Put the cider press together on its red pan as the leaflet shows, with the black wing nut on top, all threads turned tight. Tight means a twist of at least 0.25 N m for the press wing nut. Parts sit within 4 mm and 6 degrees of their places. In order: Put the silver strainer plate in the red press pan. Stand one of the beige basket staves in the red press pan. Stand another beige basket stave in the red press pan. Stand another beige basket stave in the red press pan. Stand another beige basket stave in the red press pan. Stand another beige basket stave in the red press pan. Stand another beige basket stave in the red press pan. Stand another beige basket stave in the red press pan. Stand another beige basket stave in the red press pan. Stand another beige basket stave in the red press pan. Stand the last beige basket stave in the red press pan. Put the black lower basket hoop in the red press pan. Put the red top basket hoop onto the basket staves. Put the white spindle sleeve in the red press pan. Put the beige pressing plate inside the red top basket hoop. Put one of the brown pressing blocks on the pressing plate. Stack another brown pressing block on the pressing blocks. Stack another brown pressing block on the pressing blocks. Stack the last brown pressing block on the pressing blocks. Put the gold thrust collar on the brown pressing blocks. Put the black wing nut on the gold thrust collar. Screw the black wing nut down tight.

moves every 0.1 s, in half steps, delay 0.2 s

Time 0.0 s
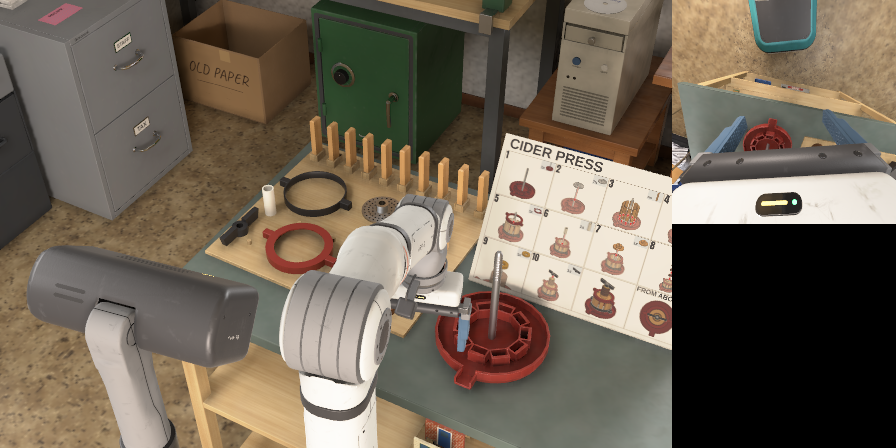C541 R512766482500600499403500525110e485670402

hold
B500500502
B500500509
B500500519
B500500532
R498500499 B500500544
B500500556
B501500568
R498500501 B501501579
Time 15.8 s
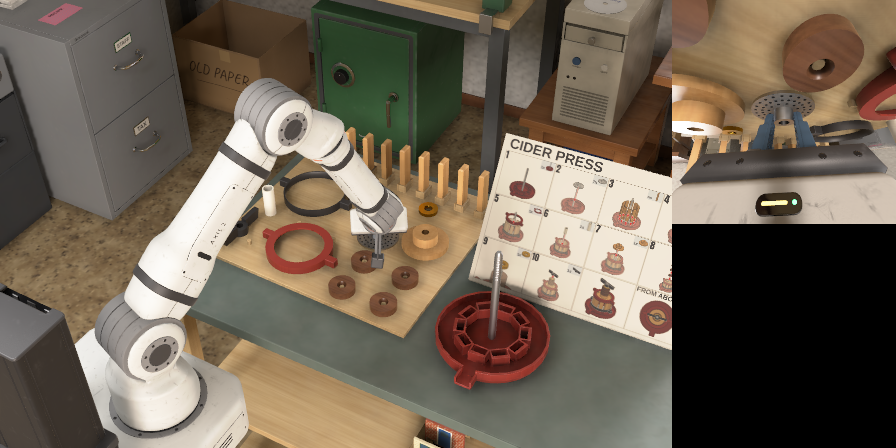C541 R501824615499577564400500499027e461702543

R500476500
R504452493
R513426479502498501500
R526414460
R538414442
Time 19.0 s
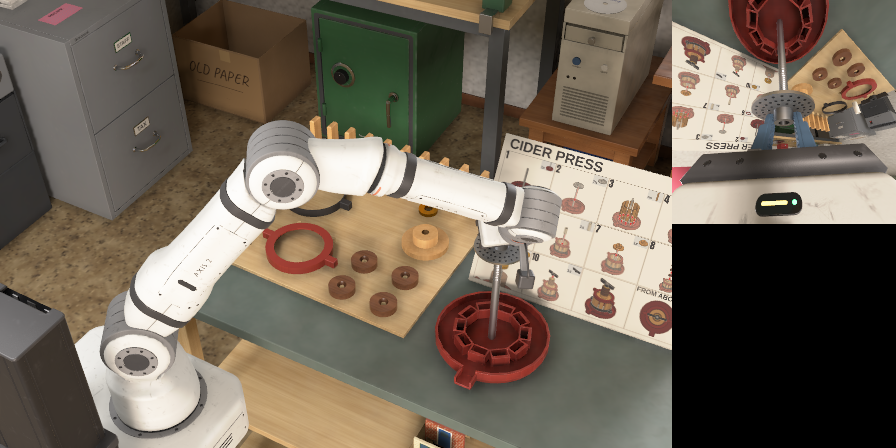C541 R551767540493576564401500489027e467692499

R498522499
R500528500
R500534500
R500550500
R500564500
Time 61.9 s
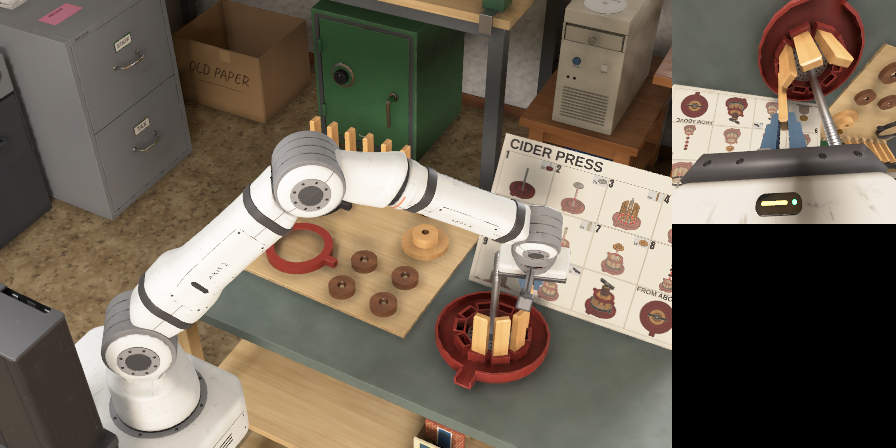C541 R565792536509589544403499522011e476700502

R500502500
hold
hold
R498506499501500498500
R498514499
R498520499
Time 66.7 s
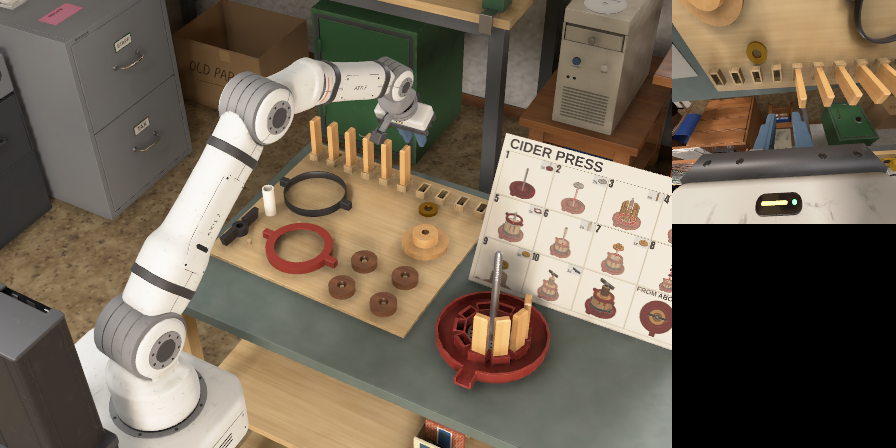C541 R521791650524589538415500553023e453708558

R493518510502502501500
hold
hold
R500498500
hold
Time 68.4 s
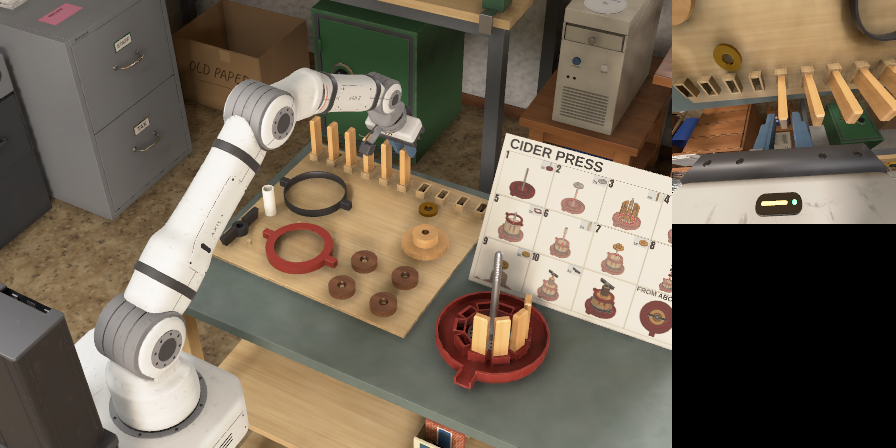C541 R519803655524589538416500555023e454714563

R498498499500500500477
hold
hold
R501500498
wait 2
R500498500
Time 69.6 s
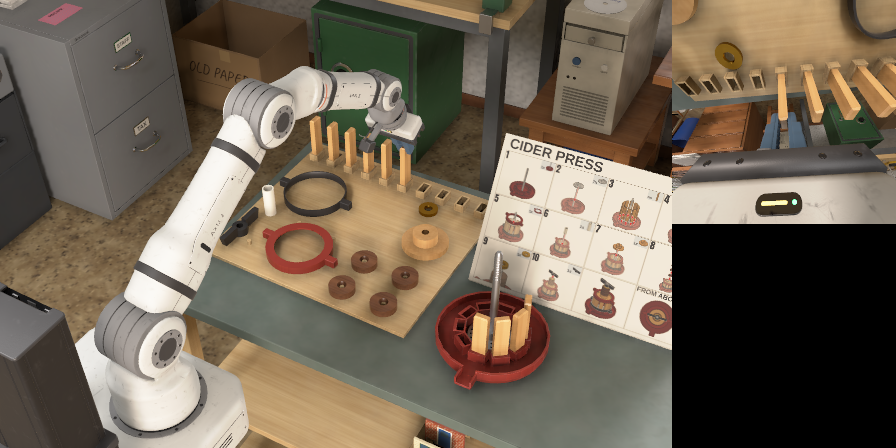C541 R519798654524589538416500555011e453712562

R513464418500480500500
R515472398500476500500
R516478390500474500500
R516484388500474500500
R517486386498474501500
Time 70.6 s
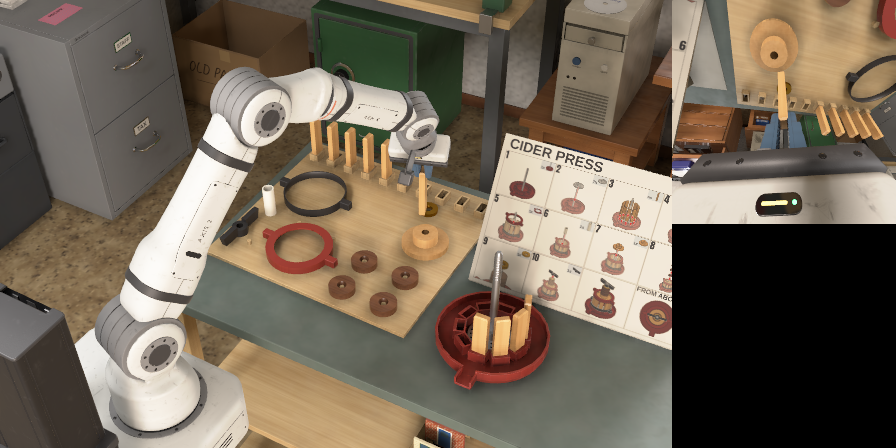C541 R525787609509589545402500521011e454691532

R515490386498472499500
R517490386499474502500
R519490387499474502500
R519492387498474499500
R517492386498474499500
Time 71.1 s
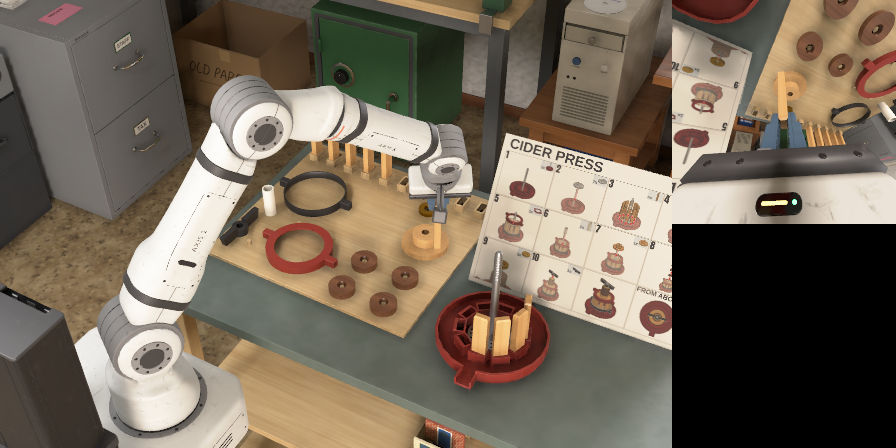C541 R530784577497589546400499495011e457688518

R517494386498474499500
R517500386500474500500
R518508389500474500500
R517518390498474501500
R514536408498478501500
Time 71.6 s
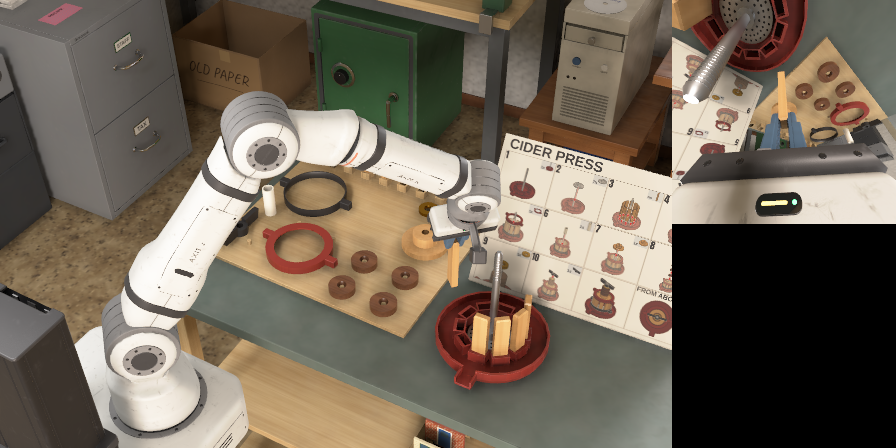C541 R534783551489589544403500475011e461688507

R510548430500484500500
R505546462500492500500
R503530484
R501516498
hold
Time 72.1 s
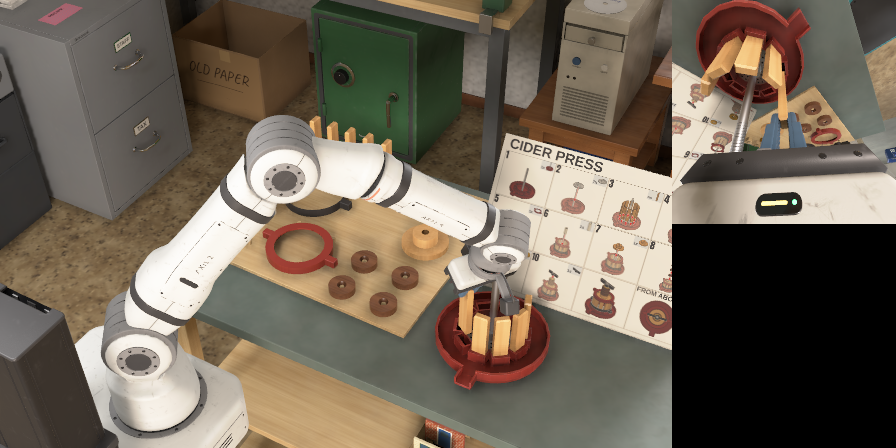C541 R537793534482589542408499461011e468693502

hold
hold
hold
R500508500
R500516500
R500526500
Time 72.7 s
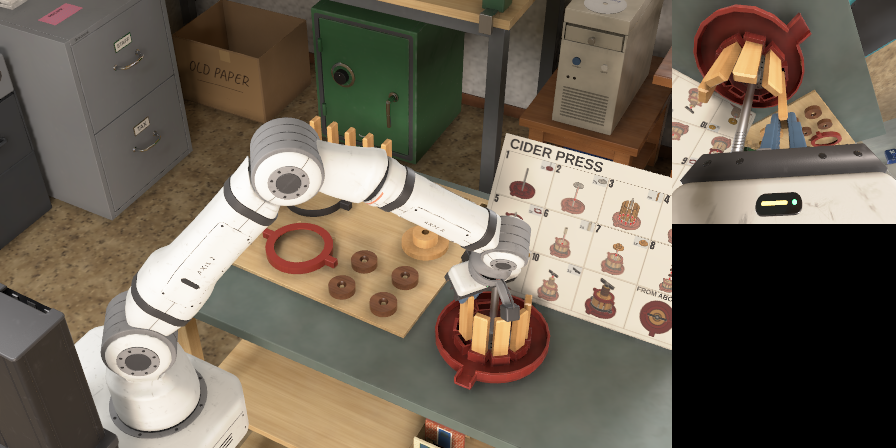C541 R537793534482589542408499461011e468693502

R500528500
R500528500
R500524500
R498514499
hold
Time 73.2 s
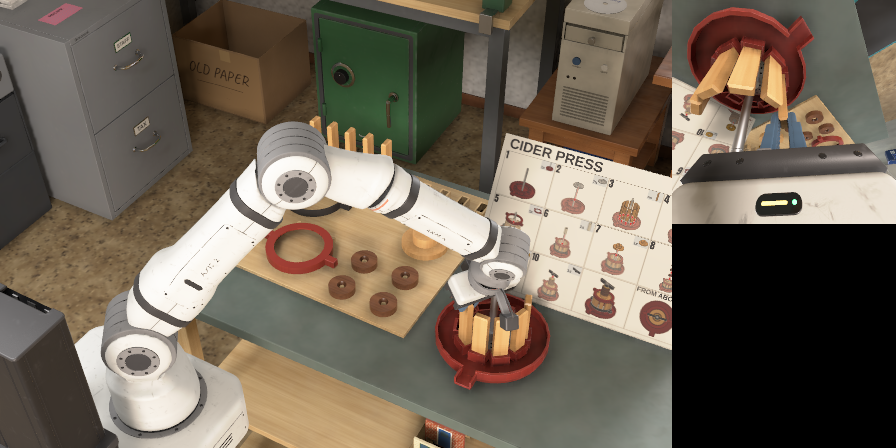C541 R537800534482589542408499461011e471696502

hold
R500500500
hold
R500500500500498500512
hold
hold
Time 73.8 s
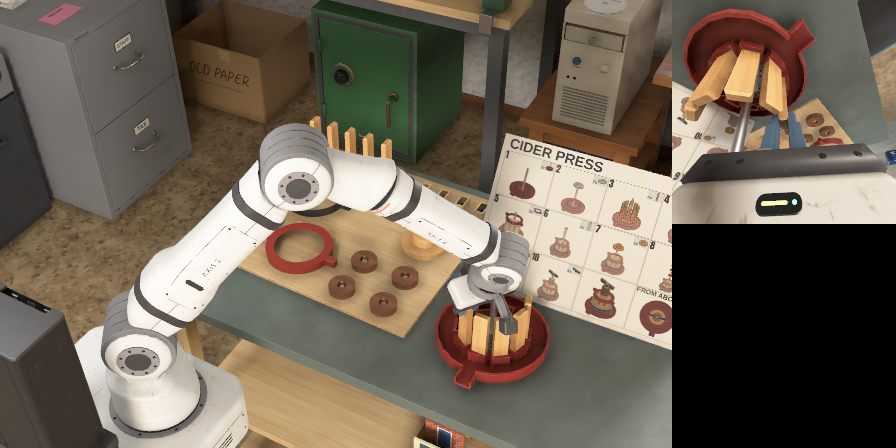C541 R536801534482589542408499461018e471696502

hold
R500490500
R500474500
R498452508500502500500
R495436524500506500500
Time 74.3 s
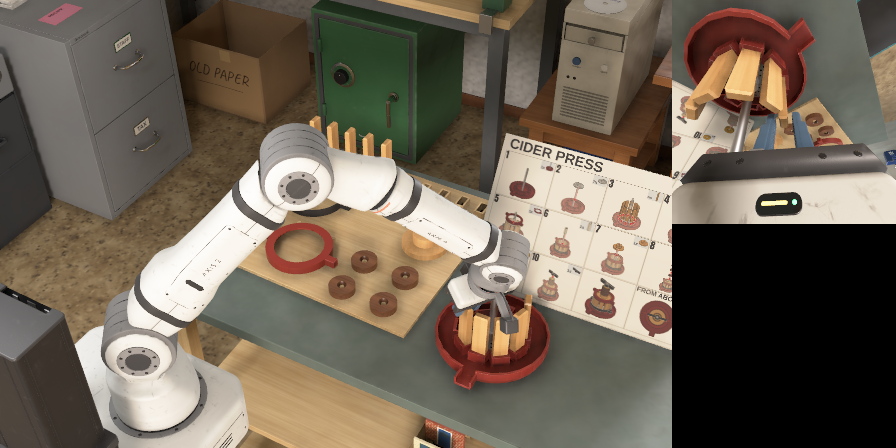C541 R537799534482589542408499461023e470695502

R489436553500512500500
R482448582500518500500
R476466603502522501500
R475480614502524501500
R475490615500524500500
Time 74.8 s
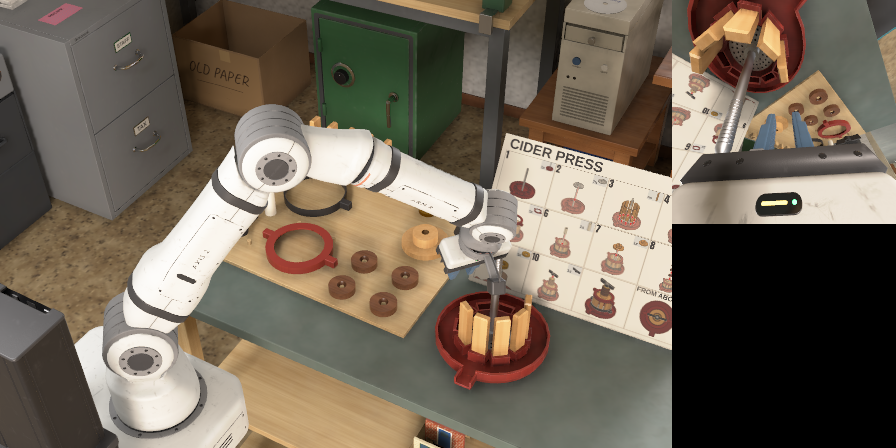C541 R533786549487589543404499472023e461689507

R475496615500524500500
R475500615500526500500
R475502614502526501500
R475504614502526499500
R473504613501524498500
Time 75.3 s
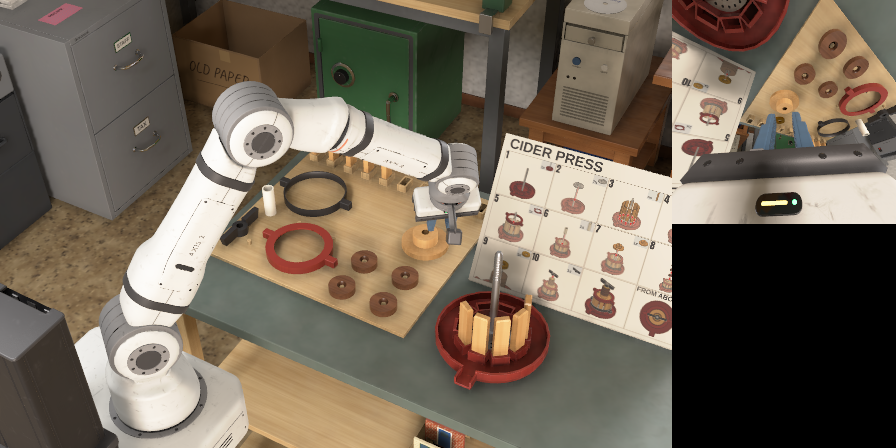C541 R527785578496589545400499493023e455687519

R473502613500524500500
R475502614500524500500
R477504614502526501500
R475504614502526501500
R475504614502526499500
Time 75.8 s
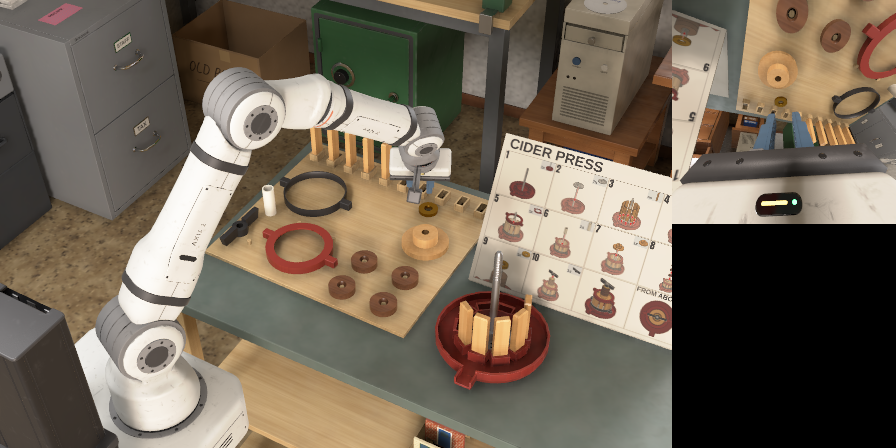C541 R521786606506589544401499515023e452689531

R475502614501526498500
R473504615500524500500
R473506613500524500500
R475510614502526501500
R475510614502526501500
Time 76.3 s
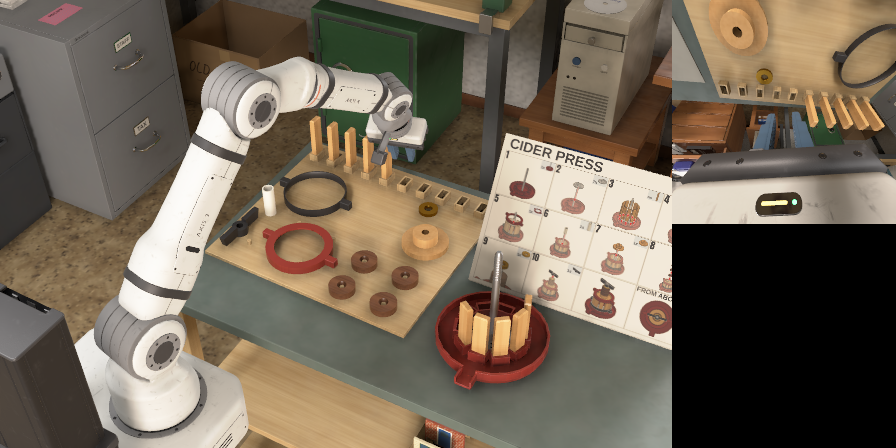C541 R514788635516590541407500536023e449696547

R475516605502524501500
R479526592501520498500
R485528566501516498500
R491526537
R497518512502504501500
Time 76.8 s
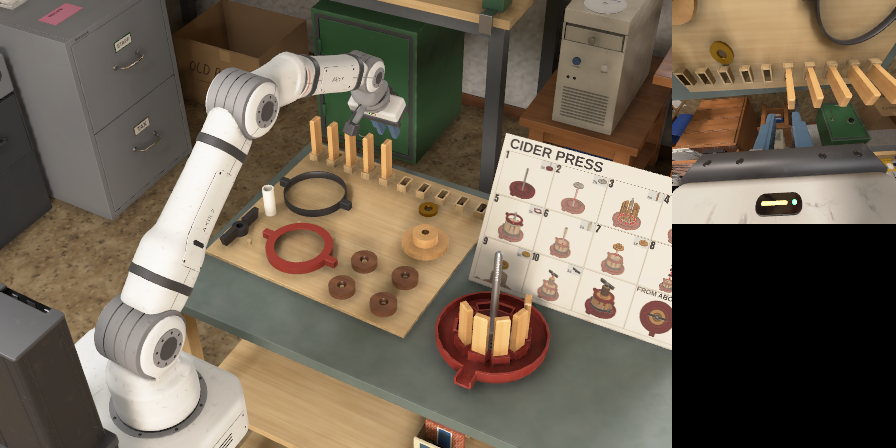C541 R509794660524590537416500554023e448709563

hold
R500502500
hold
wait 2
R500508500
R500520500
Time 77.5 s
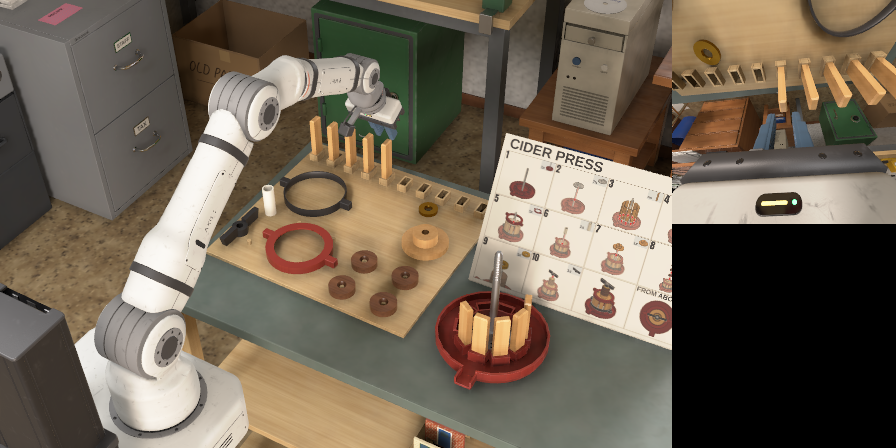C541 R509795661524589538416500555023e448711565

R500532500
R500536500
R500530500
R500520500
hold
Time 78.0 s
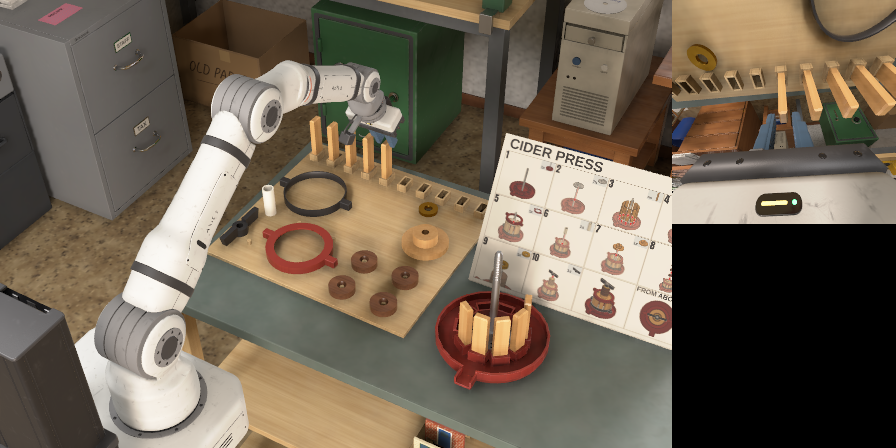C541 R509802661524589538416500555023e449713566

hold
hold
hold
R500500500500500500477
hold
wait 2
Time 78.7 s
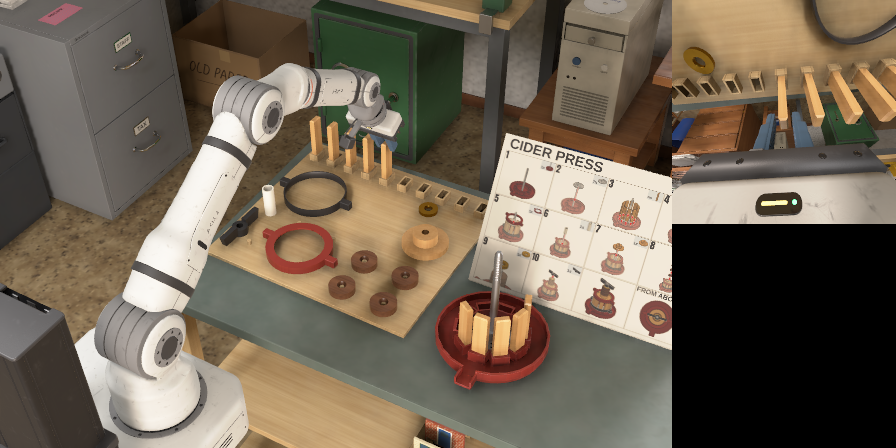C541 R509803661524589538416500555017e449714566

hold
hold
R501496498
R501484498
R501468498
R502456492500498500500
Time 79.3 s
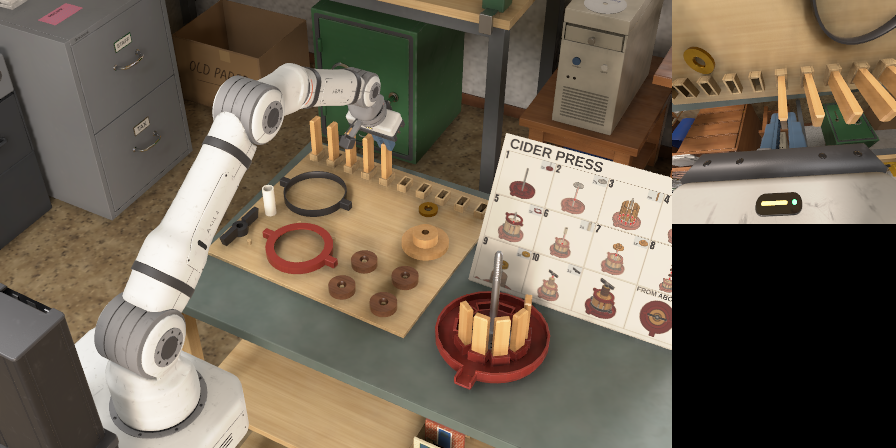C541 R509802661524589538416500555011e449713566

R508454481500496500500
R522458454500490500500
R535464429500482500500
R543472410500478500500
R545478403500476500500
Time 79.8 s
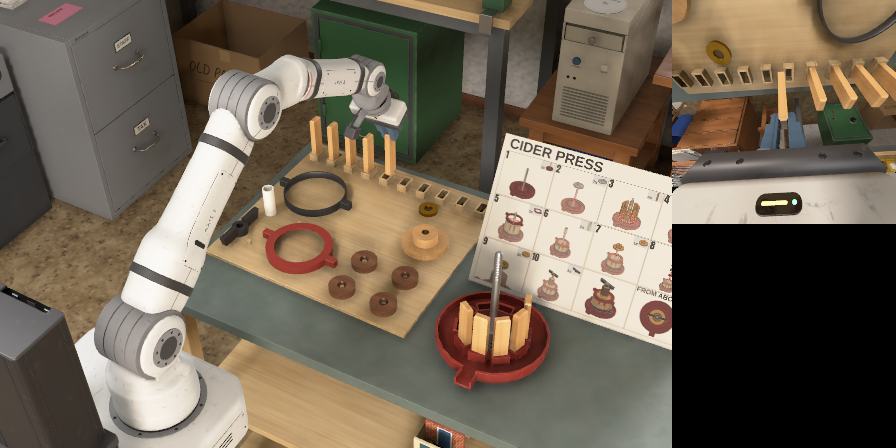C541 R513792653522589540413500549011e450706559

R546484401498476499500
R548486401498476499500
R548490401499476502500
R548490399499476502500
R548490399500476500500
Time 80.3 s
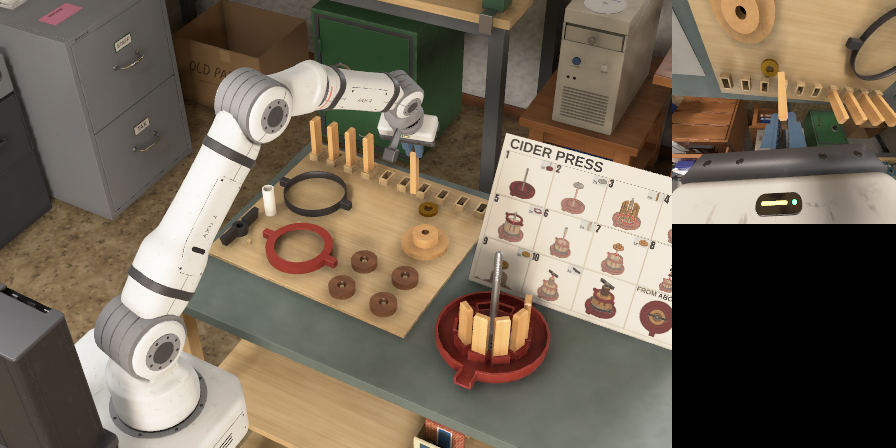C541 R524788629513589544405499530011e455698544

R546490399498476499500
R546490399498476499500
R546492399498476499500
R548490401500476500500
R548490399500476500500
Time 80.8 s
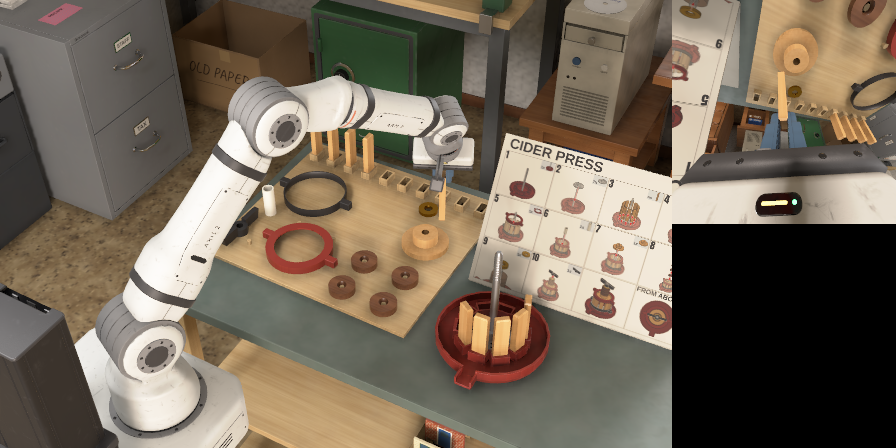C541 R537785601503589545400500507011e462696532

R548490399500476500500
R546492399500476500500
R546492401500476500500
R548494399498476499500
R548496399498476499500
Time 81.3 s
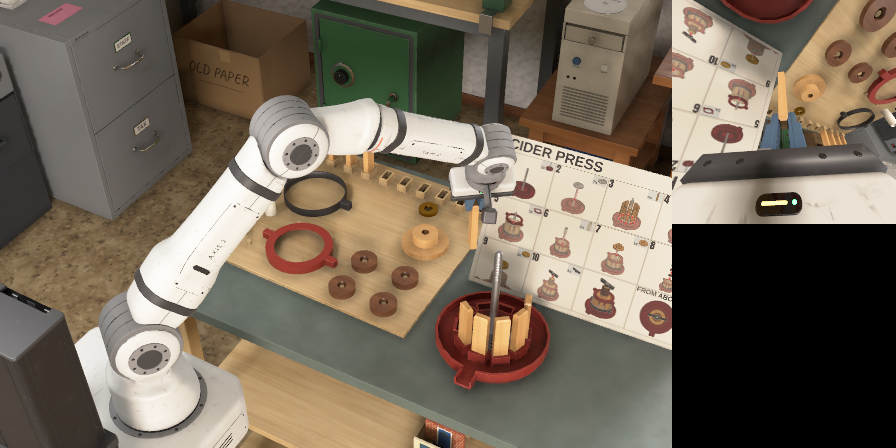C541 R549783575493589545401500486011e470698520

R548500399500476500500
R546510399500476500500
R545520403500476500500
R538536419500480500500
R528548441498486499500
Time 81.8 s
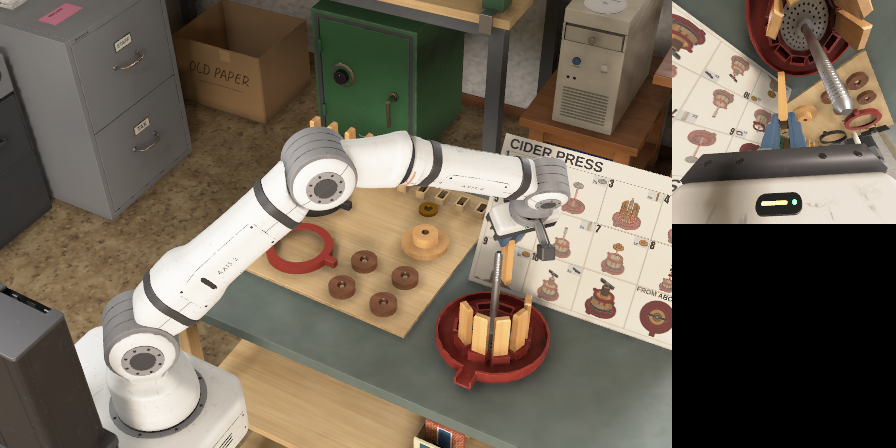C541 R561785551484589543406500465011e481707510

R515544469
R505530489
R501514498500500500500
hold
hold
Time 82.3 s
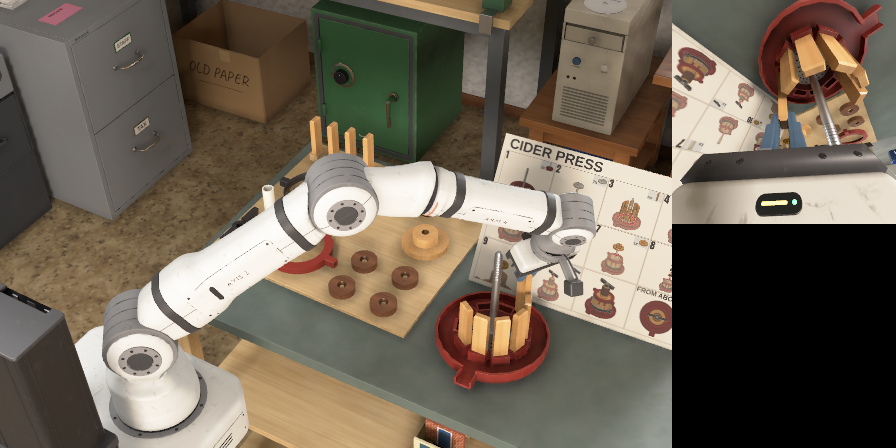C541 R563793545482589542408500461011e486714507

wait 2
R500506500
R498512501502500501500
R498518501
R500520500
R500524500
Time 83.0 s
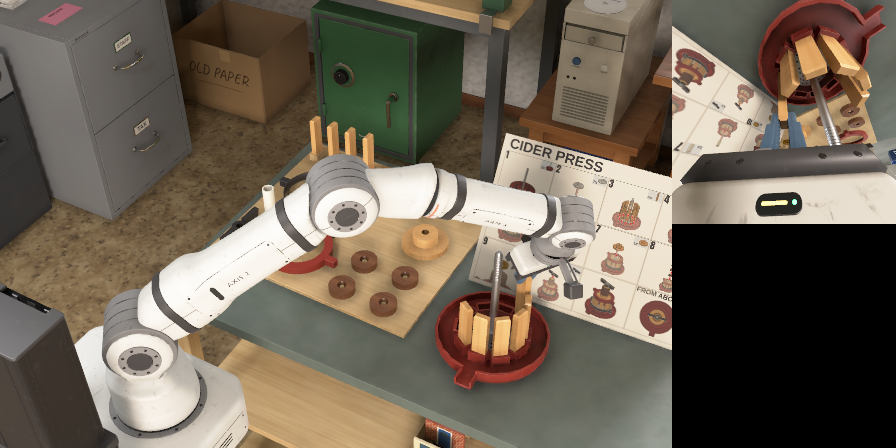C541 R563795545482589542408500461011e487714507

R500526500
R500524500
R500516500
R500508500
hold
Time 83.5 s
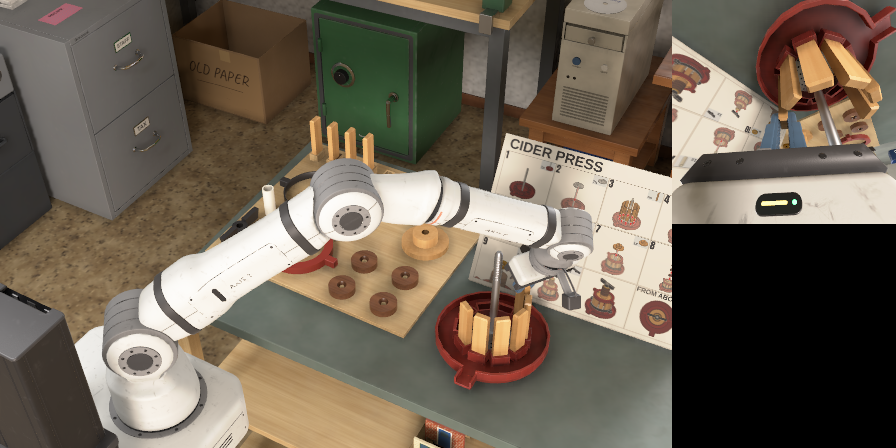C541 R563801545482589542408500461011e488716507

hold
R500500500500500500512
hold
hold
hold
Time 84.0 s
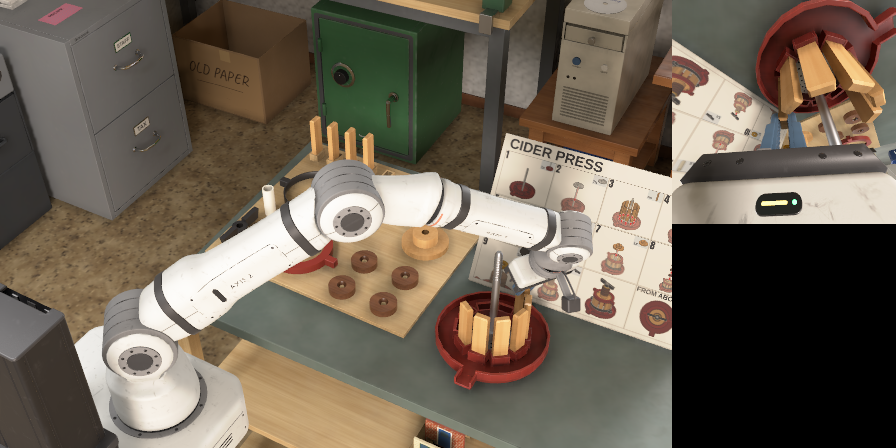C541 R563801545482589542408500461017e488716507

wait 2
R500490500
R500474500
R496454507500502500500
R488438519500504500500
R475436543500510500500
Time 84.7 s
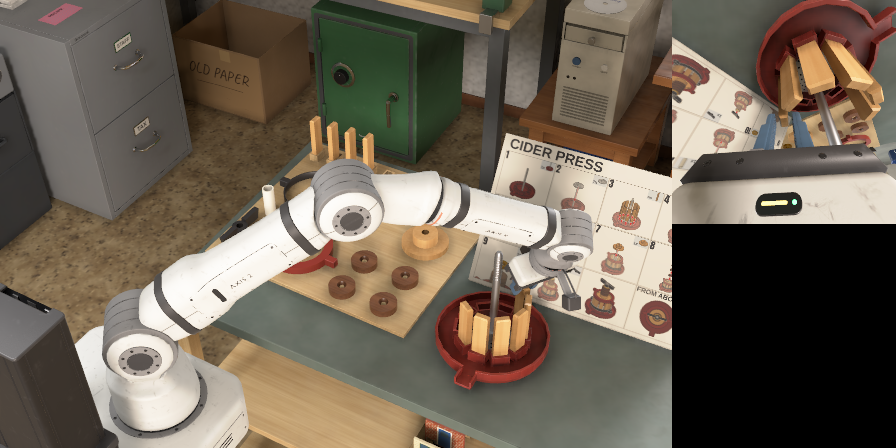C541 R563797545482589542408500462023e487715507

R463446570500516500500
R453464590500520500500
R447478601500522500500
R446488601500522500500
R446496601500522500500
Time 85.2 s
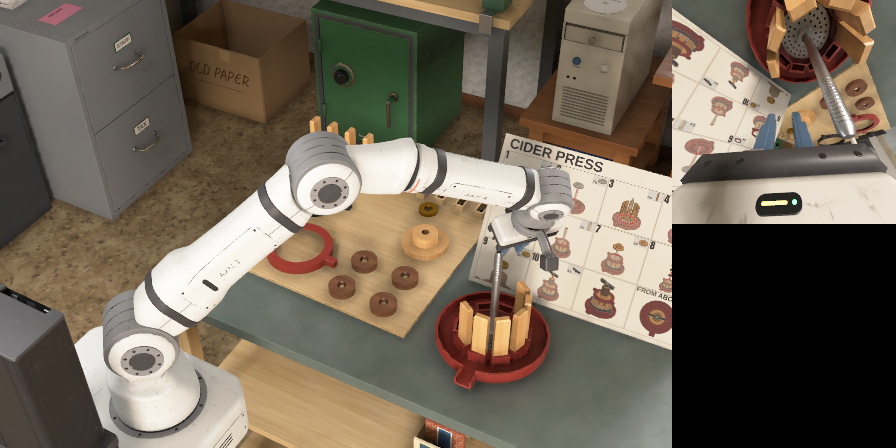C541 R555786560487589544404500473023e476703515

R447500601500524500500
R447502603500524500500
R446502601500522500500
R446502601500522500500
R447502601502524501500
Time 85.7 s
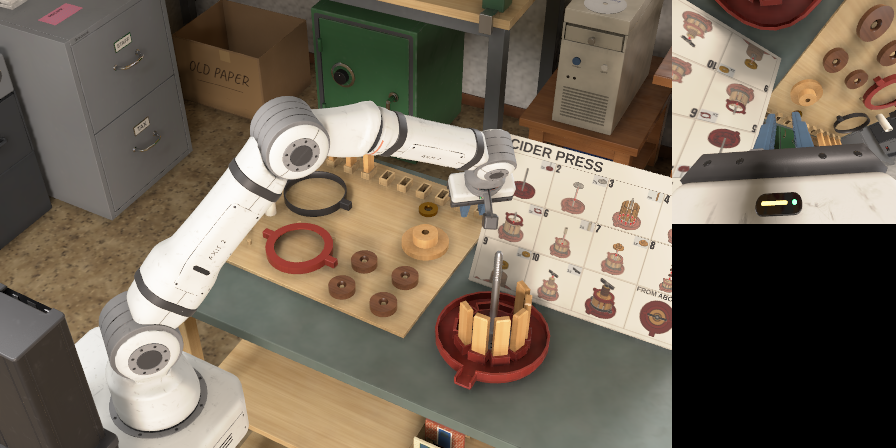C541 R542785586496589545400500493023e465696525

R446504601502524501500
R446502601500522500500
R446502601500522500500
R447502601500522500500
R448504599500524500500
